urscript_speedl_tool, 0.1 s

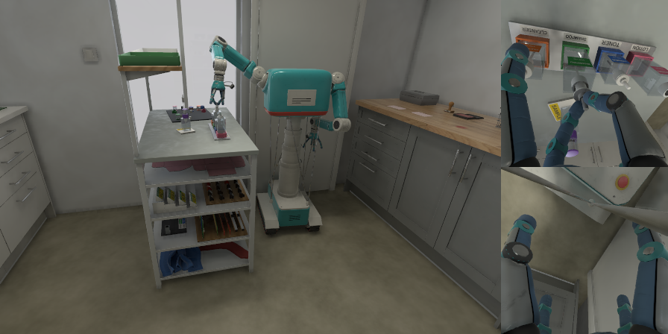R 521 776 2093, 0 100 -1, 8 1 100, 126, tips 0 -73 123, 72 0 123, 0 72 123, -72 0 123. L -190 341 1629, -8 97 -21, 94 0 -35, 2, tips 0 7 123, 79 0 120, 0 -8 122, -78 0 120. Base. Camera 1356, 1 42 91, 100 -2 0

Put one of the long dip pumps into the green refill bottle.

speedl(in_tool([0.000, 0.000, 0.000, 0.00, 0.00, 0.00]), a=5) # right
rq_move(0) # right
set_thumb([0.000, 0.000, 0.000]) # right
set_index([0.000, 0.000, 0.000]) # right
set_middle([0.000, 0.000, 0.000]) # right
set_ring([0.000, 0.000, 0.000]) # right
speedl(in_tool([0.014, -0.001, 0.041, 0.00, 0.00, 0.00]), a=5) # left
rq_move(255) # left
set_thumb([0.000, 0.000, 0.000]) # left
set_index([0.000, 0.000, 0.000]) # left
set_middle([0.000, -0.013, 0.005]) # left
set_ring([0.000, 0.000, 0.000]) # left
set_base([0.000, 0.000, 0.00])
